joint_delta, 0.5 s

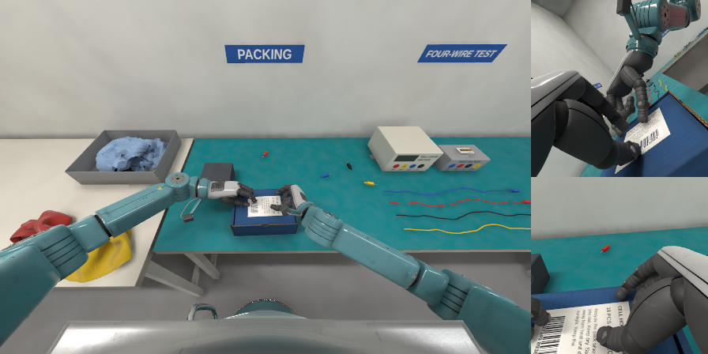R joints 25 31 -58 115 -8 -56 109, 458 -36 100, 27 65 -71, 93 -36 3, 24, tips 13 21 124, 14 77 125, 6 44 74. L joints 44 37 -63 80 -39 48 80, 442 50 110, 3 -67 -74, -3 74 -67, 9, tips 15 -29 125, 16 -62 125, 7 -43 74. Torso joints 344. Base. Head 0 50. Camera 132 -1 615, 64 0 -77, 0 -100 0

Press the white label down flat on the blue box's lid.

R588468426449614579404499t501499501i501496500m500500500 L487526515486516537476509t499509501i500501500m500500500 B500500500
